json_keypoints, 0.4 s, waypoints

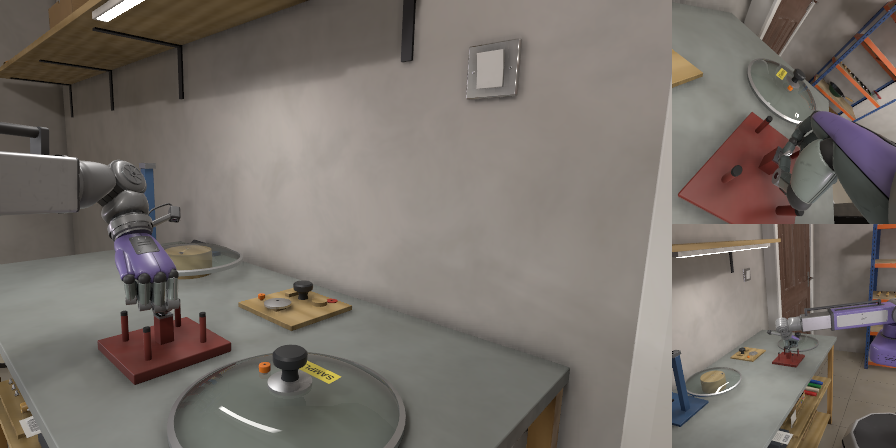R 595 203 55, 0 0 -100, 9 -100 0, 0, tips 18 40 102, 20 55 101, 7 33 74, -8 29 67, -17 31 59. Base. Camera 404 -459 309, 62 77 -15, 78 -63 2
{"arm": {"points": [594.8, 203.4, 174.8, 594.4, 213.4, 54.8, 596.1, 193.5, 54.8], "thumb": [18.1, 39.5, 101.6], "index": [19.6, 55.0, 101.1], "middle": [6.9, 32.6, 74.2], "ring": [-7.9, 29.1, 67.1], "little": [-16.7, 30.7, 59.1]}, "base": [0.0, 0.0, 0.000]}

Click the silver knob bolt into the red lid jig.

{"arm": {"points": [593.8, 203.6, 160.5, 593.4, 213.4, 40.5, 595.1, 193.5, 40.5], "thumb": [18.5, 41.4, 101.5], "index": [20.0, 51.8, 100.8], "middle": [6.9, 32.6, 73.6], "ring": [-7.9, 29.1, 64.1], "little": [-16.1, 30.7, 60.3]}}
